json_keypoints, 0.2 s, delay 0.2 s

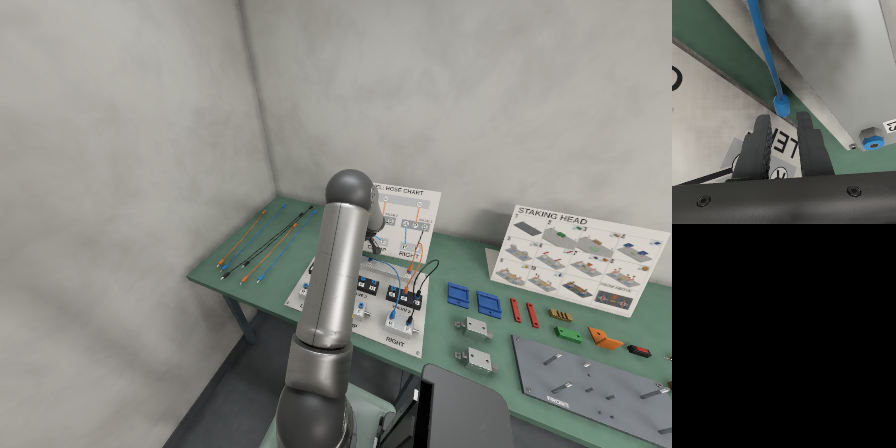R 185 -601 41, 43 -22 -88, 45 89 0, 19. Base. Head -67 39. Camera -34 71 730, 31 -71 -63, -92 -40 0
{"arm": {"points": [134.0, -574.7, 146.2, 176.3, -618.8, 41.0, 194.2, -583.7, 40.9]}, "base": [0.0, 0.0, 0.000], "head": [-1.161, 0.680]}

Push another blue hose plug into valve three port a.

{"arm": {"points": [137.1, -575.9, 132.9, 179.4, -620.0, 27.8, 197.3, -584.9, 27.6]}}
